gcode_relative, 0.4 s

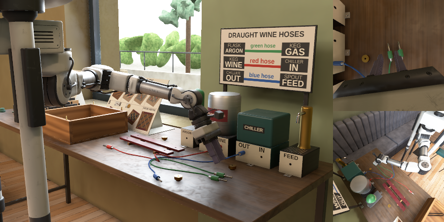R 717 -241 65, 9 -49 -87, -98 -19 1, 31. Base. Camera -224 -923 454, 70 69 -19, 70 -71 0

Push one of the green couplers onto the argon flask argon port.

G91 G1 X-1.1 Y-2.9 Z-35.2
